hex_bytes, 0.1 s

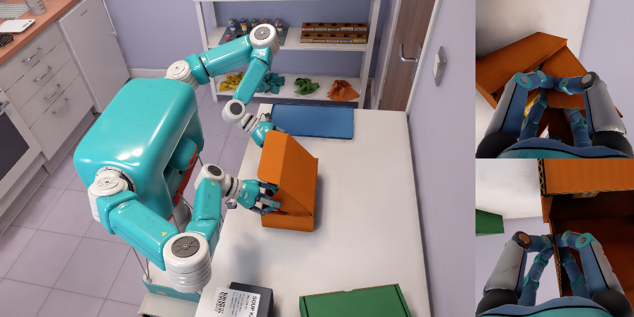R 23 857 657, 85 53 -3, 44 -67 60, 2, tips 0 -8 120, 7 0 120, 0 8 120, -8 0 120. L 68 857 874, 76 55 -35, 64 -51 58, 2, tips 0 7 117, 9 0 119, 0 -8 120, -8 0 119. Base. Camera 973, -8 71 70, 99 11 0

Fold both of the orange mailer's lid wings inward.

800800800800800800FFF80080080080080080D800800800800800800800800800800800800FFF80084D8278A680088080076788D766800880800800800
